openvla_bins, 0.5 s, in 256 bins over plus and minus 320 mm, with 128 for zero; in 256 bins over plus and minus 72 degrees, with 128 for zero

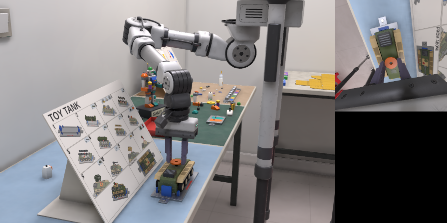R 25 135 1109, -1 96 28, -95 -9 30, 33. Base. Camera 520, 1 -96 -28

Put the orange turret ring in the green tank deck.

128 130 128 128 128 128 67 128 128 128
